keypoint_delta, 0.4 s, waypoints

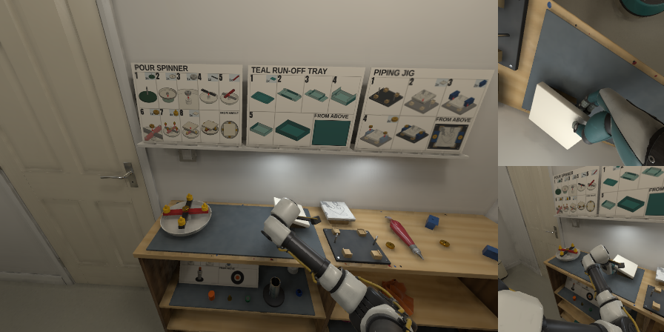R 161 531 606, 18 27 95, -13 96 -25, 10, tips 19 37 123, 23 65 124, 6 61 123, -10 41 57, -22 41 51. Base. Head -38 24. Camera 618, 1 44 90, 100 -2 0

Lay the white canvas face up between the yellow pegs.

R499491486500484501503465510t499523490i499491497m500489496r500501499l500501500 B500500500
